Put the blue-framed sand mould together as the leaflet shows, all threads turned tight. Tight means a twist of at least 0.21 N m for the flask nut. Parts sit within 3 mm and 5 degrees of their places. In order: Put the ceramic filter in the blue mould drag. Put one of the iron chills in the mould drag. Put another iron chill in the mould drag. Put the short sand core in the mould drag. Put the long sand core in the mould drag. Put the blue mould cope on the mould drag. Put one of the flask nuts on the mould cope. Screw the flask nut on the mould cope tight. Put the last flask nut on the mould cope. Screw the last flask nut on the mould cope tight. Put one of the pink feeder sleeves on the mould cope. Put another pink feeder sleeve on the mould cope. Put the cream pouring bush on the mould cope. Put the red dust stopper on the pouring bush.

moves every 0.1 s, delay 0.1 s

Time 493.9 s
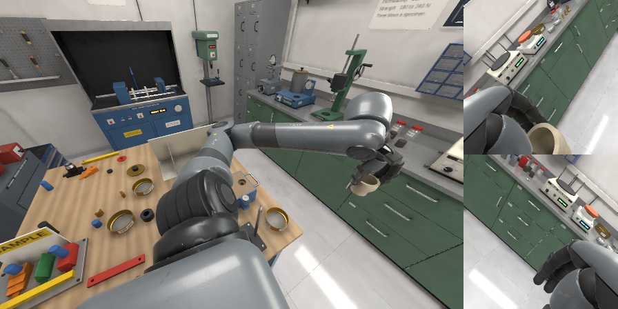C539 R623602219500600500581500559040t517519624i526575625m506575625r487540566e566590129 L596583323500600500400500490050t516488624i526422625m506421625r486457556e494568355 E569539

hold
B505500497
B515500493
B526500487
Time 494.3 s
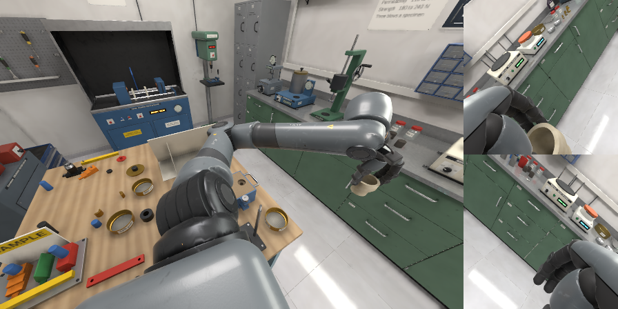C539 R624602219500600501581499559040t517519624i526575625m506575625r487540566e567590130 L597582323501600500400501490050t516488624i526422625m506421625r486457556e496568355 E569539

B536499481
B546499476
B554499474
R502501499 L502500499 B560499473
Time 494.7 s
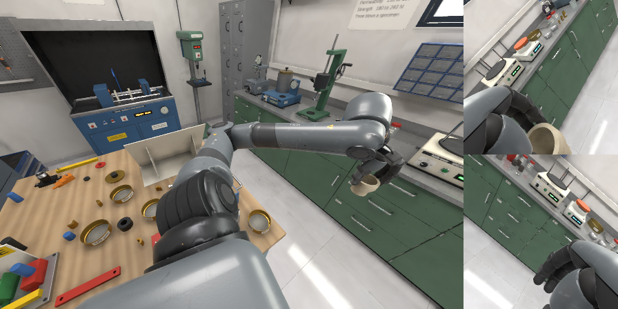C539 R623602219500600500581500559040t517519624i526575625m506575625r487540566e566590129 L596583323500600500400500490050t516488624i526422625m506421625r486457556e494568355 E569539

B563498469
B565498467
B566498469
B564498471
